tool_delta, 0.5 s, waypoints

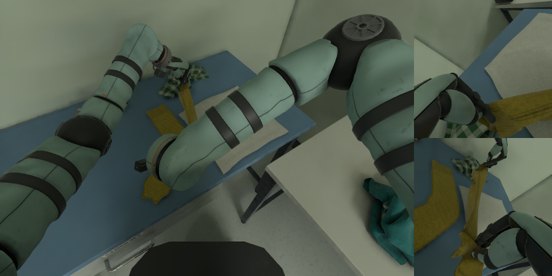R -35 439 239, 1 100 1, 24 -1 97, 0, tips 13 35 103, 18 46 105, 7 45 105. L -83 436 534, 1 100 0, -81 1 -59, 0, tips 7 -47 100, 16 -26 97, 2 -49 109. Base. Head 0 48. Camera 1365, 0 82 57, 100 0 0

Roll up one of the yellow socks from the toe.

R544482528501500501500t505534478i498475486m496487493 L481535531500500500501t511474482i498511492m503523487 B500500500
